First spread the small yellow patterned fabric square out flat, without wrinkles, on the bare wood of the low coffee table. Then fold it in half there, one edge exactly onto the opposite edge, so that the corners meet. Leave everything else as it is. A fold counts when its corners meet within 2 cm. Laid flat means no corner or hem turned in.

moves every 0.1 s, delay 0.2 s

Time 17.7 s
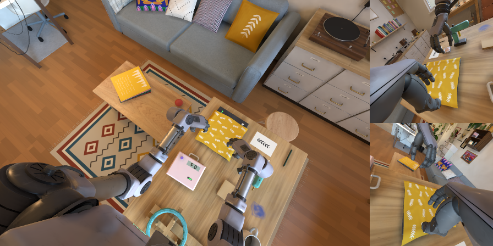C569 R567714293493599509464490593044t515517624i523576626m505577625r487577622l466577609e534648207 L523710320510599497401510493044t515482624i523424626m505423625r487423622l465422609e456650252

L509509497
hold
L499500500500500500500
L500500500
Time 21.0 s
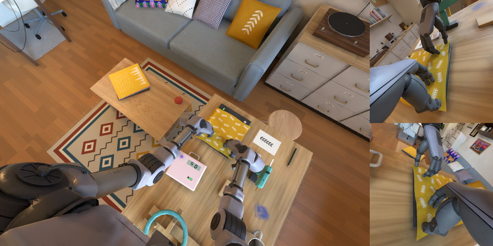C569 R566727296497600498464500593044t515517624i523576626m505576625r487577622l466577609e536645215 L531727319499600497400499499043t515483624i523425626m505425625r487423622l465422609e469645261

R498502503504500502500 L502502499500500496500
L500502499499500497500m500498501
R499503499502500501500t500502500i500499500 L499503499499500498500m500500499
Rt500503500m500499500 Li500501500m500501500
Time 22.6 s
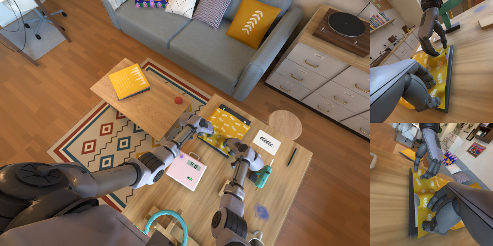C569 R565727298496600503464496593029t515520624i522564626m505564626r487567622l468567609e537644217 L532727319504600496400504499028t515478625i522435626m505436626r488434622l468434609e469644262

Rt500506500i499494500m500494500r500495500l501495500 Lt501494500i499506500m500506500r500505500l501504500
Rt500506500i499494500m500494500r500495500l501495500 Lt501494500i499506500m500506500r500505500l501504500
Rt500506500i499493500m500494500r500494500l501495500 Lt501494500i499507500m500506500r500505500l501504500
Rt500506500i499493499m500494499r500494500l501495500 Lt500494500i499507499m500507499r500506500l501504500
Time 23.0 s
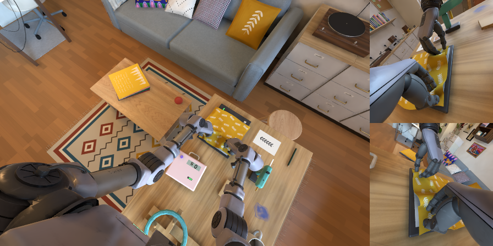C569 R565727298496600503464496593016t515526625i521557626m505556626r488560622l469560609e537644217 L533727319504600496400504499015t515473625i521443626m505443626r488440622l469439609e469644262

Rt500506500i499492498m500494499r501494500l501495500 L499503498t500494500i499508498m500506499r500506500l501505500
Rt500506500m500495500r501494500l501495500 Lt500494500m500505500r501506500l501505500
Rt500506500m500497500r501494500l501495500 Lt500494500m500503500r501506500l501505500
Rt500506500r500495500l501495500 Lt500496499i500501500m500501499r500505500l501505500
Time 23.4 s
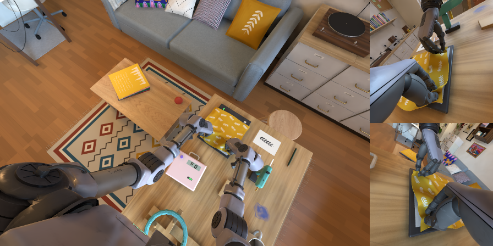C569 R565727298495600503464496593001t515532625i520548625m505549625r489553622l470554609e537644217 L533727319504600496400504499001t515467625i521451625m505451625r489447622l470444609e469644262

Rt500507500 Lt501490497i500505498m500503498l501505500
Rt501507500 Lt502485495i499508497m500505498
Rt501508500 Lt502482494i499509496m500506498
Rt501509499
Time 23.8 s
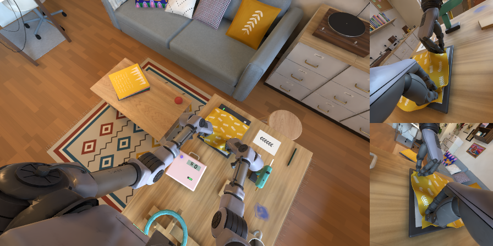C569 R565727298495600503464495593000t514537625i520548625m505547625r489548622l472549609e537644217 L533727319504600496400504499000t514466625i520452625m505452625r489452622l471450609e469645262

Rm500498499
Rt501513496i499494498m500496499
Rt502517493i499490496m500495497
Rt502519493i499489496m500495497
hold
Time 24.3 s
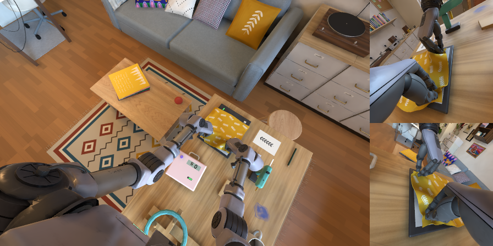C569 R565727298495600503464495593000t514541626i521550625m505548626r489547622l472548609e537644217 L533727319504600496400504499000t514465625i521451625m505453626r489453622l472452609e468644262

hold
hold
hold
hold
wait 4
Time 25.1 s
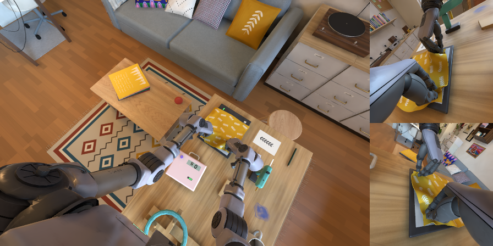C569 R565727299495600503464495593000t514542625i521549625m505547625r489547622l472548609e537644217 L533727319504600496400504499000t514465625i521451625m505453626r489453622l472452609e468645262

hold
hold
hold
hold
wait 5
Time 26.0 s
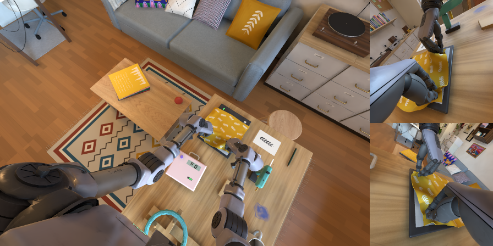C569 R565727299495600503464495593000t514542625i521549625m505547625r489547622l472548609e537644217 L533727319504600496400504499000t514465625i521451625m505453626r489453622l472452609e468645262

hold
hold
hold
hold
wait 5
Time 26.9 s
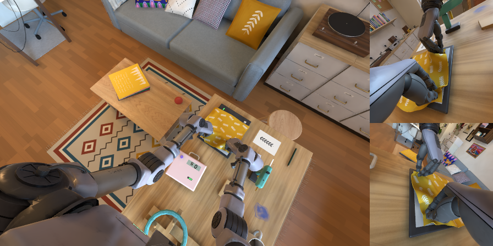C569 R565727299495600503464495593000t514542625i521549625m505547625r489547622l472548609e537644217 L533727319504600496400504499000t514465625i521451625m505453626r489453622l472452609e468645262

hold
hold
hold
hold
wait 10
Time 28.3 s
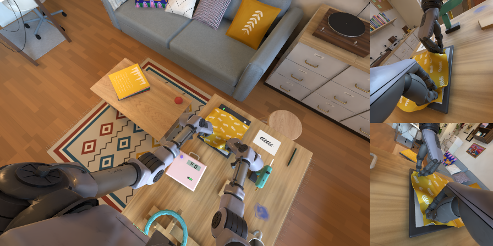C569 R565727299495600503464495593000t514542625i521549625m505547625r489547622l472548609e537644217 L533727319504600496400504499000t514465625i521451625m505453626r489453622l472452609e468645262

hold
hold
hold
hold
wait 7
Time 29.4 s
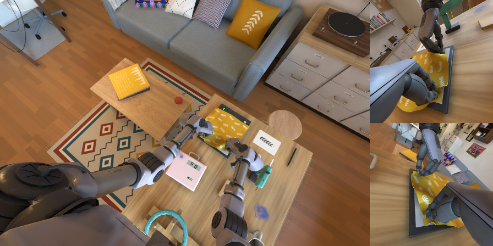C569 R565727299495600503464495593000t514542625i521549625m505547625r489547622l472548609e537644217 L533727319504600496400504499000t514465625i521451625m505453626r489453622l472452609e468645262

hold
hold
hold
hold
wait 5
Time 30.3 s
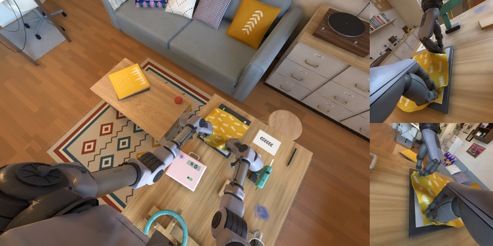C569 R565727299495600503464495593000t514542625i521549625m505547625r489547622l472548609e537644217 L533727319504600496400504499000t514465625i521451625m505453626r489453622l472452609e468645262

hold
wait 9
R499503498499500500500
Rt502510496i500496498m500502499r500505500l499505501
Rt501492499i501513502m500514501r499513501l497516502
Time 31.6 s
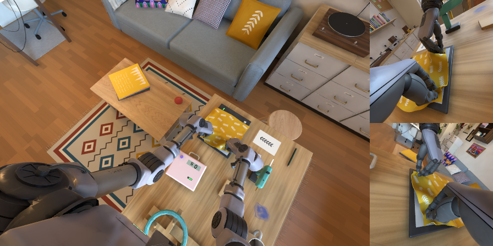C569 R565727298495600503464495593000t514542625i521549625m505547625r489547622l472548609e537644217 L533727319504600496400504499000t514465625i521451625m505453626r489453622l472452609e468645262

Rt502480500i502525501m500527501r498523501l495526501
Rt501475500m500525500r498523500l496520500
R498503498t501474500i502521499m500519499l498510499
Rt500478499i501513497m500508499r499508499l499505499
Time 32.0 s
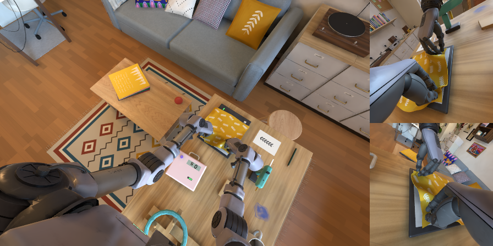C569 R565727299495600503464496593015t515533624i522561627m505566626r488565623l468568611e537644217 L533727319504600496400504499000t514465625i521451625m505453626r489453622l472452609e468645262

Rt500483499i500505499m500502500l499504499
Rt500488499i500501499
Rt500498500m500501500r500499500l500502499
Rt500510501i500497500m500499500r500497500l500498500
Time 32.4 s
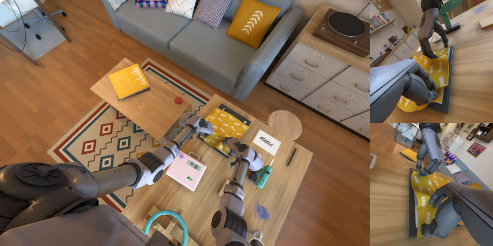C569 R565727299496600502464496593051t516511623i523578625m505577625r487576622l466576610e537644217 L533727319504600496400504499000t514465625i521451625m505453626r489453622l472452609e469645262

Rt500518500i500495500m500498500l501497500
Rt500519499i500494499
Rt500515498i500495499m500497499r500498500l501497500
Rt500506500i500496500m500496500r500496500l501495500
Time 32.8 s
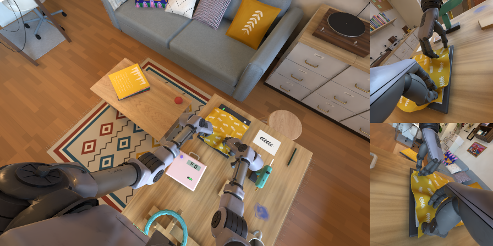C569 R565727298496600502464497593040t515520623i523574625m505576625r487574622l466575610e537644217 L533727319504600496400504499000t514465625i521451625m505453626r489453622l472452609e468644262

Rt500500501i500498501r500495500l501495500
Rt500497502i500500501r500496500l501496500
Ri500499500m500498500r500496500l501496500
Ri500499500m500498500r500496500
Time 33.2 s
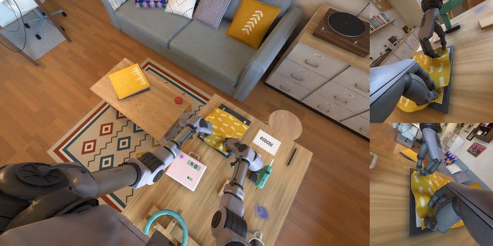C569 R565727298496600502464496593026t516529623i522569625m505572625r487569622l467570610e537644217 L533727319504600496400504499000t514465625i521451625m505453626r489453622l472452609e468644262

Rm500498500l501497500
Rm500498500r500498500
Rt499497501r500498500l500498500
hold
hold
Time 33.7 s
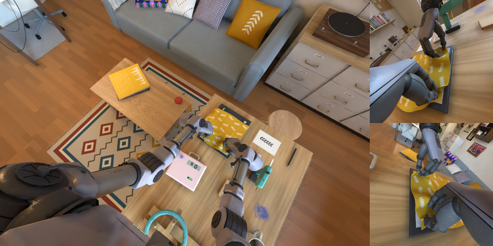C569 R565727299495600502464496593025t516529623i522569625m505570625r488565622l468566610e537644217 L533727319504600496400504499000t514465625i521451625m505453626r489453622l472452609e468645262

Ri500499500l500499500
hold
Rm500499500
Rr500499500
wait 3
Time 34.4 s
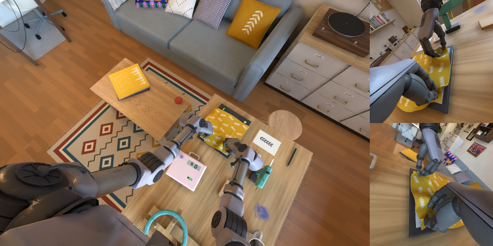C569 R564727299495600502464496593024t516529624i522568625m505568625r488563622l468564610e537644217 L533727319504600496400504499000t514465625i521451625m505453626r489453622l472452609e468645262

hold
hold
hold
hold
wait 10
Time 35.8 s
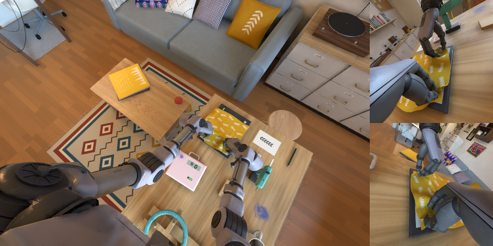C569 R564727299495600502464496593024t516529624i522568625m505568625r488562622l468564610e537644217 L533727319504600496400504499000t514465625i521451625m505453626r489453622l472452609e468645262

hold
hold
hold
hold
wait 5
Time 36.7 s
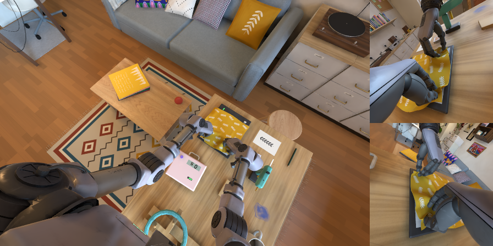C569 R564727299495600502464496593024t516529624i522568625m505568625r488563622l468564610e537644217 L533727319504600496400504499000t514465625i521451625m505453626r489453622l472452609e469645262

hold
hold
hold
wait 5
R499503498499500500500
